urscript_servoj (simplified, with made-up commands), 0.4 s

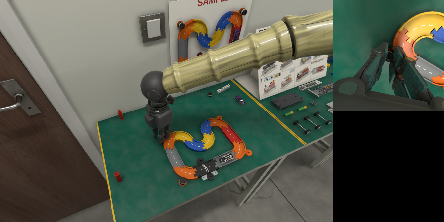R joints 121 14 61 103 -63 -66 -42, 667 99 32, -1 0 -100, -89 -45 1, 15. Torso joints 449. Base. Camera 260 127 583, 69 -9 -72, -18 -98 -5
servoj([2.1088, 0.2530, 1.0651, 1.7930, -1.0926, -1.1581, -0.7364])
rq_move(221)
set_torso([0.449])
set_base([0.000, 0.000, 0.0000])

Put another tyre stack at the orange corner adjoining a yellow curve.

servoj([2.1078, 0.2524, 1.0632, 1.7951, -1.0939, -1.1548, -0.7348])
rq_move(196)
set_base([0.000, 0.000, -0.0001])
